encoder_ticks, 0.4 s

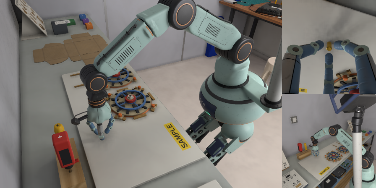R joints -10 43 72 -2 55 110, 583 105 44, 0 0 -100, -16 -99 0, 24, tips 0 -21 147, 17 10 147, -17 10 147. Torso joints 224. Base. Camera 623 717 678, -25 -76 -60, -95 31 0
1937,2540,2867,2026,2673,3298,24,0,-21,147,17,10,147,-17,10,147,224,0,0,2048

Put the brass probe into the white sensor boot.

1937,2545,2869,2025,2664,3299,24,0,-20,147,17,10,147,-17,10,147,224,0,0,2048
